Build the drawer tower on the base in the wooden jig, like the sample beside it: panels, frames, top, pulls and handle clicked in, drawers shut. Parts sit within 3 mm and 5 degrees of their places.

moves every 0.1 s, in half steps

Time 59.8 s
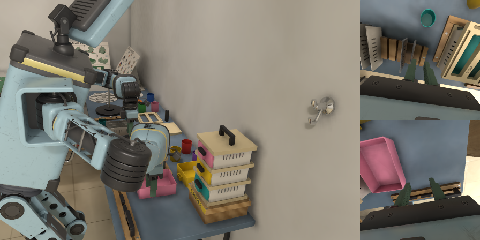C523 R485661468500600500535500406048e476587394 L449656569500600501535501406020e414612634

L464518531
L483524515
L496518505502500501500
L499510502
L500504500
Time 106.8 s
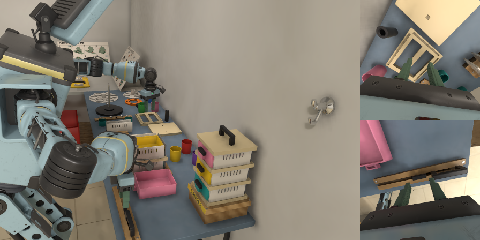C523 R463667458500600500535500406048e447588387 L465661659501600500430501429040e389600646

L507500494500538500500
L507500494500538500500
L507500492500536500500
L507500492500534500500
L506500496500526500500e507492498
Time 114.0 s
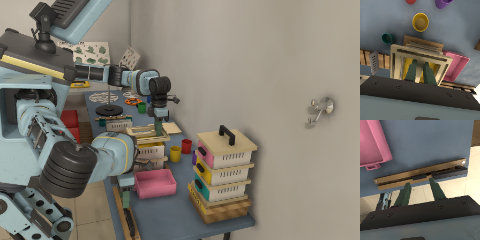C523 R463667458500600500535500406048e447588387 L484641543501600500534500406017e432597598

L490518475
L495522490
L499524497499500502500
L500524500
L500526500499500504500
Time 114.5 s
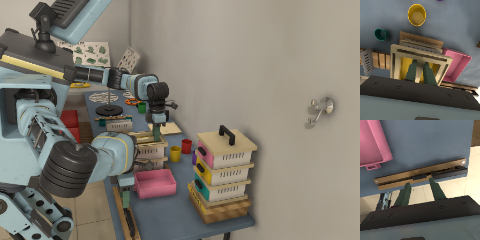C523 R463666458500600500535500406048e447588387 L483646540501600500534500406017e432600596

L500534500
L499536502
hold
hold
hold
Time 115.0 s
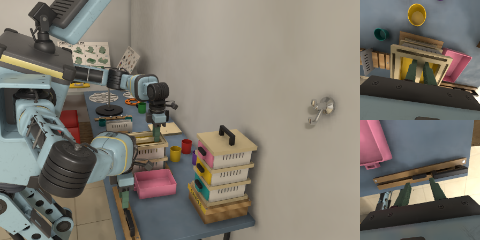C523 R463667458500600500535500406048e447588387 L483646540500600500535500406017e432600596

L500518500499500504519
L500502500
L502492501
hold
L497496501
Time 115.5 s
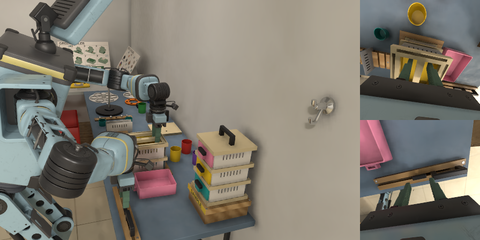C523 R463666458500600500535500406048e447588387 L483646540498600499535500406036e432600596

L500498500
hold
hold
L500486500
L499474502
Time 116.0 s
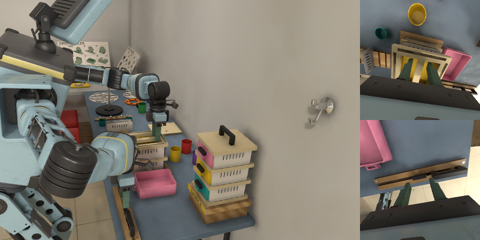C523 R463666458500600500535500406048e447588387 L483644540499600499535500406036e432600596

L493470508e499480513
L483476517
L464486533
L446496552500500500484
L434502565
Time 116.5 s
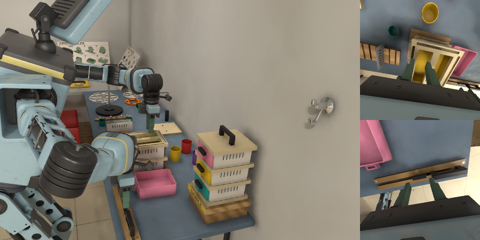C523 R463667458500600500535500406048e447588387 L474639549499600500535500406021e429598606

L431502568502500501500
L428502569e450490584
L428500569500500500500e443474585
L428504569500500500500e437484579
L431512568
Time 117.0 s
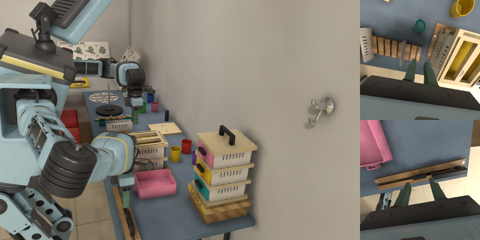C523 R463666458500600500535500406048e447588387 L454640567500600500535500406020e414596629

L435532563502500501500
L444548556
L459566540
L474576524500500500500
L487562512
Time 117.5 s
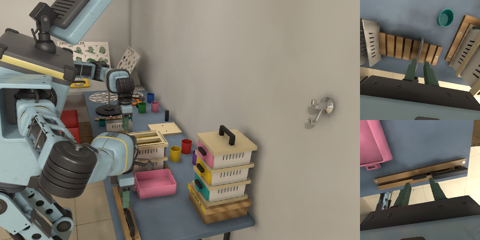C523 R463667458500600500535500406048e447588387 L443656579500600501535501406020e398603640

L496538505
L500518500
L500508500
L500504500
hold
